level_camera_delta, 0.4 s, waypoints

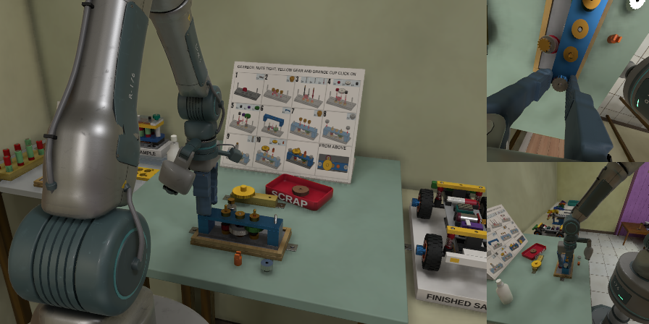R -88 496 860, 0 100 0, -24 0 -97, 28. Base. Camera 579, 0 40 91, 100 0 0

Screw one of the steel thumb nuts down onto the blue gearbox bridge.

R502501494500500500500 B500500500
